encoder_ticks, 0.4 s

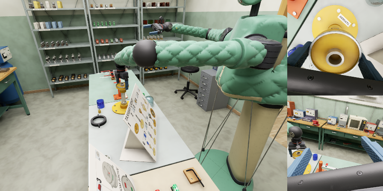R joints 18 86 -7 124 -85 15 -25, 721 -414 1330, 81 58 -7, 56 -74 37, 110. L joints 95 23 -108 86 -84 74 -64, 850 7 973, 0 0 -100, -81 59 0, 98. Torso joints 737. Base. Camera 478 1087 1474, 17 -87 -46, -98 -18 -2
2248,3024,1966,3457,1084,2215,1762,110,3128,2307,819,3029,1088,2890,1316,98,737,0,0,2048

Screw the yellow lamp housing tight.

2246,3024,1967,3458,1085,2214,1760,110,3118,2309,834,3028,1076,2901,786,93,738,0,0,2048
